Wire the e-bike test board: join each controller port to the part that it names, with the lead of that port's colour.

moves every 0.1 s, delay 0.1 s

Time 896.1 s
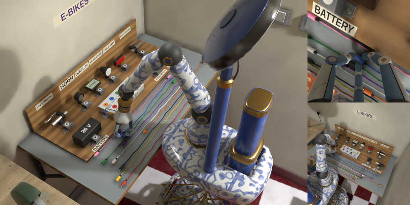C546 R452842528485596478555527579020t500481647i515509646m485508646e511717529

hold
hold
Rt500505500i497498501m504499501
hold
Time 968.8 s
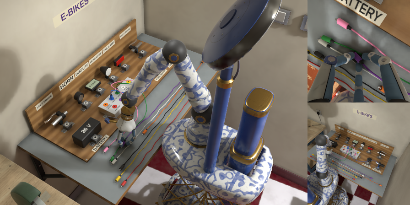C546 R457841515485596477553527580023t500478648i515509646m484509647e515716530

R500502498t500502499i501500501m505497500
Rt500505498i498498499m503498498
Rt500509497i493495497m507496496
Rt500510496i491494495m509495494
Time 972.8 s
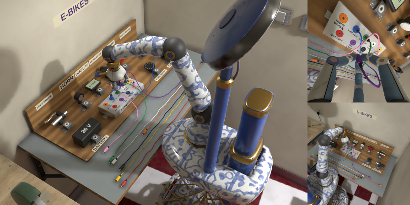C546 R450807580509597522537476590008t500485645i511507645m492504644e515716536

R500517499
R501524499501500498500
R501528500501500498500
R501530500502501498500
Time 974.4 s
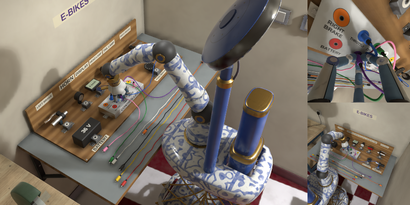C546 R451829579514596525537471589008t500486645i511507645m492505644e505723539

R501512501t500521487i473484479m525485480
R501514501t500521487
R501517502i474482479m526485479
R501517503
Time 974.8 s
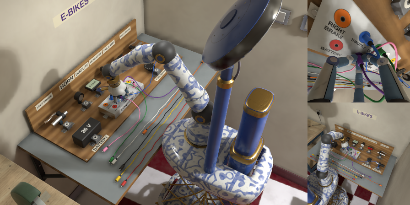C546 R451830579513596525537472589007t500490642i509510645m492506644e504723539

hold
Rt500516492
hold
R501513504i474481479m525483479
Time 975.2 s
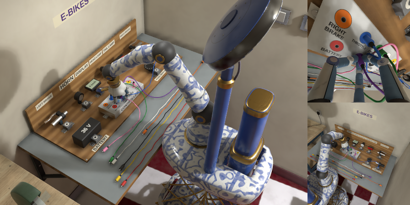C546 R451831579513596525537472589007t500491641i509511645m492507644e504723539

R501507502t500510496i480485486m519487486
R500501501t500500502i494493496m504495497
R500500500t500492505i504499501m494502502
R500499500t500491505i506499502m492503502
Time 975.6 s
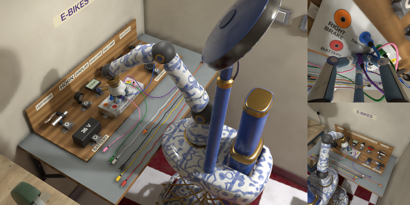C546 R451830579514596525537472589010t500489643i511511646m490507645e504723539

R500487498t500490505i506499501m493503502
R501472497500499499500t500490505i505498501m496502501
R507458498499494498500t500497501i504498500m499501500
R516452502498488497500t500501499i501499500
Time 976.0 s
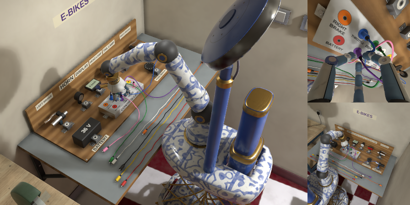C546 R452819578515596525533472590024t500479648i517509647m483509647e510719537

R525459509497479494500t500502499i499500500
R531472514496473492500t500502499
R532482516495470491500
R533489516495469491500
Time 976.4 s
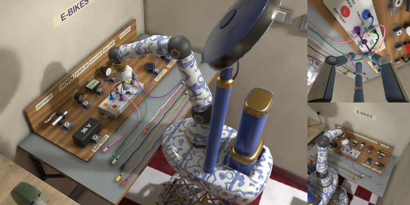C546 R464806583514596524495476597022t500481647i517509647m484509647e523713535

R532493516495469491500i499500500
R530495516495469491500
R529497515495469491500
R529499515495469491500
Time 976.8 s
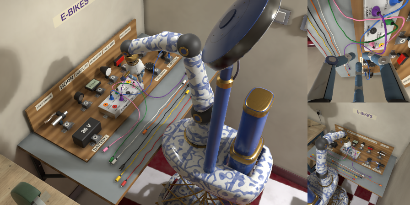C546 R477803590514596524449487585021t500482647i516509647m484509647e531711533

R529500515495468491500
R528500514495468492500
R527501514496469492500
R527501514496469491500
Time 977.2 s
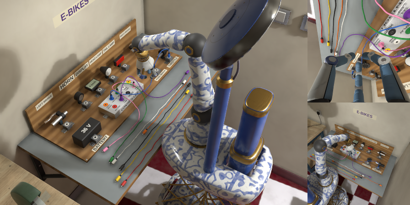C546 R490803596514596524415500553021t500482647i516509647m484509647e537709532

R527502514495469491500
R527503514495469492500
R528505514495469492500
R528506514495468491500
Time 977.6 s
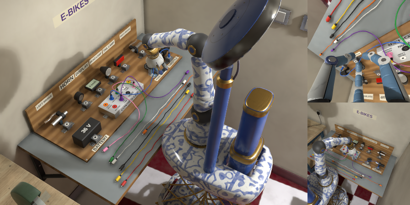C546 R501805602515596523401513509021t500482647i516509647m484509647e540709531

R528506515495468492500
R529508514495469492500
R530510515495469492500
R531511516496468492500
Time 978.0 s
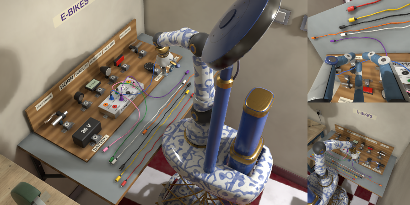C546 R514808608515596522410522462021t500482647i516509647m484509647e542709533

R532515517496468492500
R534519517495470492500
R534528518496475493500
R533534518497481495500
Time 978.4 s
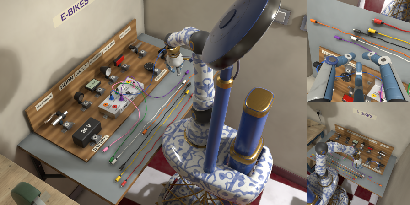C546 R529817616515596522438526426021t500482647i516509647m484509647e541710539

R523533513499489497500
R512528507
R504517502
hold
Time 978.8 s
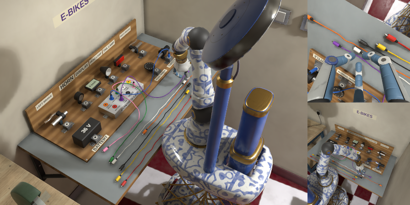C546 R535829619515596522446527420021t500482647i516509647m484509647e540713547

hold
hold
hold
hold
R500507504
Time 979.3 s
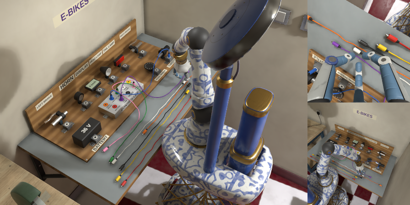C546 R535829619515596522446527420021t500482647i516509647m484509647e540713547

R500514507
R501518509
R501519507
R501518504e498508516
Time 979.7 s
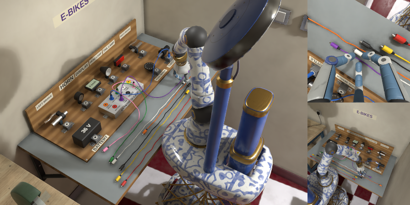C546 R536836622516596522446527420021t500482647i516509647m484509647e537716554

R500515502
R500511500
R500508500
R501505502
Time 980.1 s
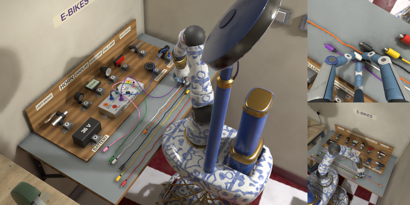C546 R536841623516596522446527421021t500482646i516509647m484509647e537718558

R503503503
R503503505
R503503505
R503503504t500498501i501498500
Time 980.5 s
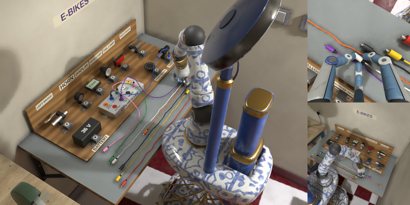C546 R536841624516596522446527420020t500483646i515511646m484509647e537718559

Ri502498500
R501503502i503497500
Rt500498501i503497501
hold
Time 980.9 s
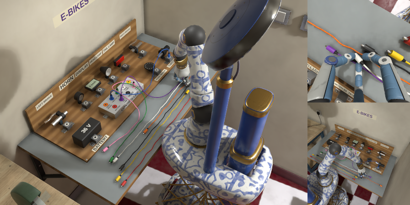C546 R537842625516596522446527421021t500482646i515509646m484509647e537718559

Rt500499501
Ri503499502
Rt500499501
Ri498498501m504498500
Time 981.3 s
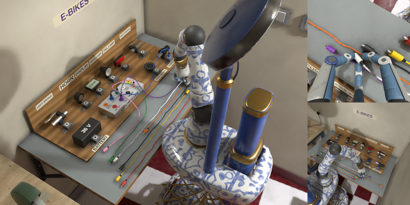C546 R537842625516596522446527421021t500481647i515509646m484509647e537718559

Rt500500499i497498501
Rt500501499i496498500m504497500
Ri501500500m504497500
Ri498498499m502499499
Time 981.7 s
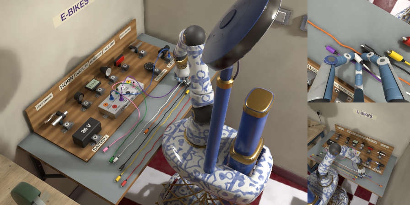C546 R537842624516596522446527420017t500480646i513508647m487507647e537718559

Rt500505498i493496497m506497496
Rt500506498i492495497m507496496
Rt500506498i492495496m507496496
Rt500507498i491495496m508495496
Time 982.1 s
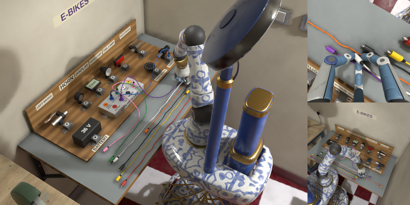C546 R537842624516596522446527421015t500482646i512507646m489506646e537718559

R500501501t500507497i490494495m509495495
Rt500508497i489494495m510494495
Rt500509496i489493494m511494494
hold
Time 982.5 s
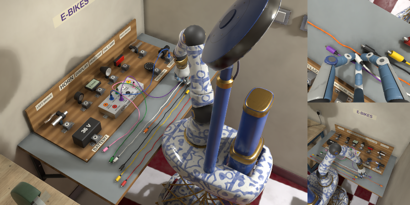C546 R537842625516596522446527421013t500482646i511507646m489506646e537718559

R500500501
R500499501
R500497501
R500496500
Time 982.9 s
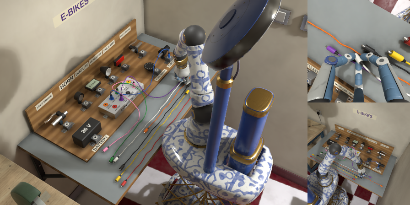C546 R537841625516596522446527421011t500484645i510506645m489506646e537718559

R500495500
R500496500
hold
hold
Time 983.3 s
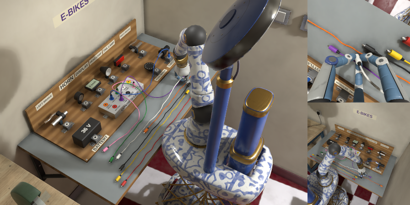C546 R537840625515596522446527420010t500484645i510505645m490506645e538718558

R499498500
R499486498t500511495i485492491m515491491
R496472497t500514493i482490488m518490488
R490460493
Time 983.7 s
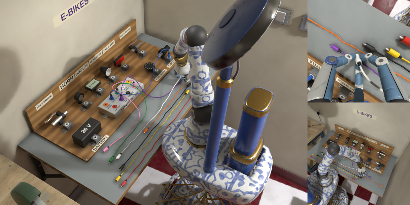C546 R536834624515596522446527421009t500484645i509505645m491505645e539715554

R482453491498500501500m517490488
R474454489495500502500
R467458488493499504500
R460464488492499505500
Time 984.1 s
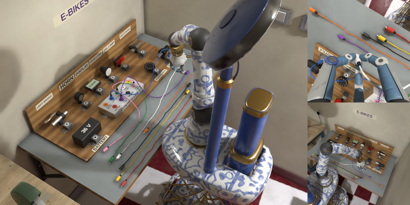C546 R525814620512598517445521419008t500484645i509505645m491505645e541711543

R456469488491499506500
R452476489489500506500
R449481491489500507500
R446487492489499507500
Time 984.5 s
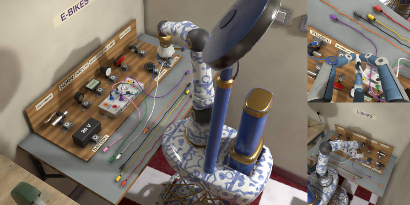C546 R505803615503600504445505417008t500484645i509505645m491505645e539712544

R446491492489499507500
R445495493489499507500
R445499494490500507500
R444502492491500507500
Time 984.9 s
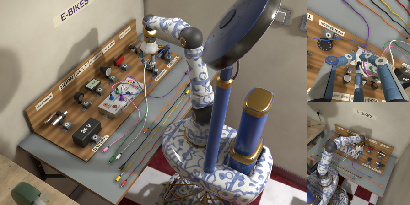C546 R481800611494599489446487417008t500484645i509505645m491505645e531717554

R445504491492499506500
R446507488494499505500
R449510486496500504500
R461513487
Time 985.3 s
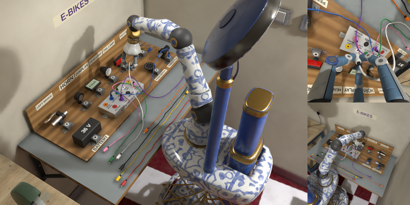C546 R458803606488597479448476418008t500484645i509505645m491505645e521724561

R475514490499500501500
R488510494
hold
hold
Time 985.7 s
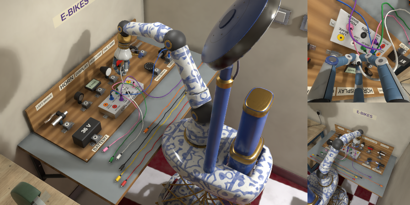C546 R451807603487597478448475418008t500484645i509505645m491505645e517726563

hold
hold
hold
hold
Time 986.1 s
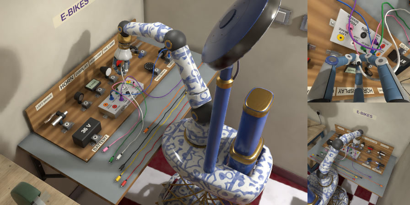C546 R451807603487597478448475418008t500484645i509505645m491505645e518726563

Rt500515492m516489489
hold
hold
hold
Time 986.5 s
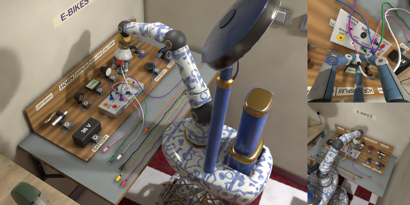C546 R451807603487597478448475418008t500484645i509505644m491505645e518726563

hold
hold
hold
hold
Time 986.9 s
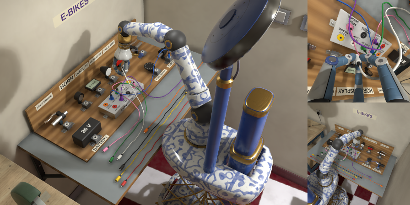C546 R451807603487597478448475418008t500484645i509505644m491505645e518726563

hold
hold
R497504503
R495510505
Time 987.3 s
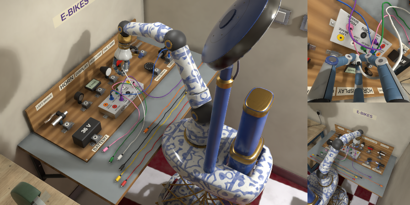C546 R451808603487597478448475418008t500484645i509505644m491505645e517727563

R496518504
R498523503
R500525501500500499500
R500525501
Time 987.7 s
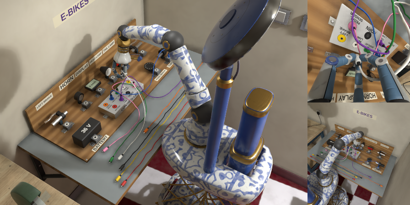C546 R450817605488597478448475418008t500484645i509505644m491505645e515730566

R500523500
R500519500t500514493m518490488
R501513499
R502507498
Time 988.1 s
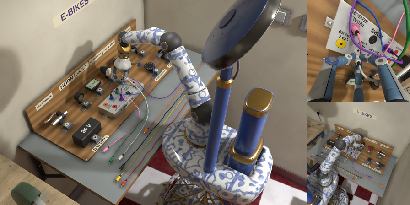C546 R450825605488597478448475418008t500484645i509505644m491505645e513733568

R503503496
R503501495
R502500497
R502500498
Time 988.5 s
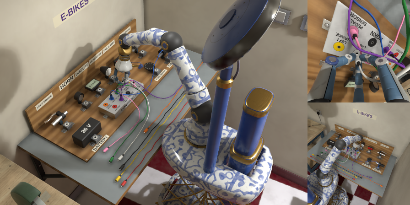C546 R451826603488597478448475418008t500484645i509505644m491505645e514732567

R501501499
R500502499
R500504500
R500506500
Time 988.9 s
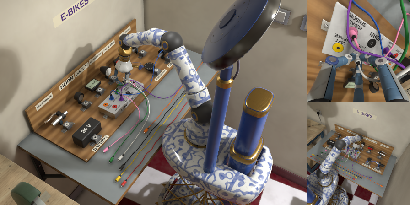C546 R451827603488597478448475418008t500484645i509505644m491505645e514732567

hold
hold
hold
R500507500t500520489i476486482m524485481
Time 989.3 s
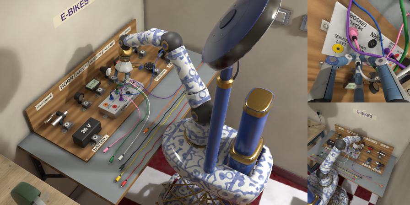C546 R451827603488597478448475418008t500484645i508505644m491506645e514732568

R500511499t500521488i475486480m526485479
R499513499i475485480m526484479
R499515499500500499500t500521488
R499514499
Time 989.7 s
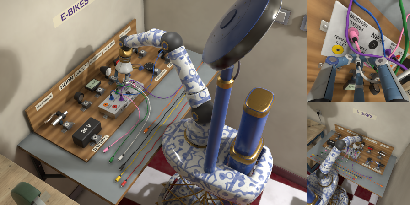C546 R451830603488597479448476418007t500486644i508506644m492507644e513732568

hold
hold
R500505500t500518490i478486483m522484482
R500501501t500509496i489492493m511491492
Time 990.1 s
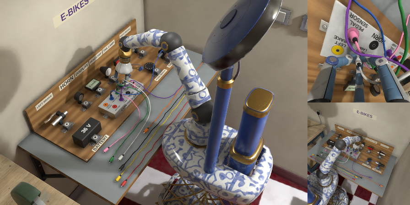C546 R451829603488597479448476418007t500486644i508506644m492507644e513732568

R500500501t500500501i503500501m497499500
R501498501t500496502i508503502m492502502
R502486502t500496502i508504502m492502502
R504471502500502500500t500496502i508503502m493502502
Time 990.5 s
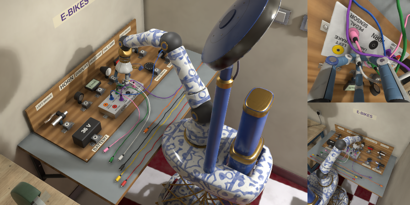C546 R451827603489597479448476418018t500482646i514508646m486508646e514732567

R507459498499510498500t500499501m498501501
R510456493497519496500i501500501
R512463487496526495500i499500500m501500500
R513473481496530494500
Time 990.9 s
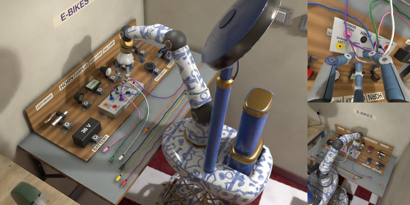C546 R455810601488597479428477435023t500481647i517510647m483509647e519724560

R513482478495532493500i498500500
R513489476495533493500
R513493476495533493500
R513495476495532493500
